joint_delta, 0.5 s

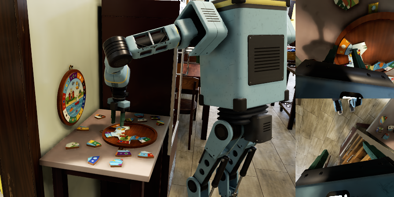R joints 156 9 -138 132 -52 37 -101, 286 -89 330, 0 0 -100, 0 100 0, 110. L joints 57 74 -87 102 64 -59 149, 319 458 36, -2 7 -100, -92 -38 -1, 46. Torso joints 506. Base. Camera -837 1025 569, 80 -52 -30, -53 -85 4

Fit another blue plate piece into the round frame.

R507502503503501502501500 L543485452610439472375518 T498
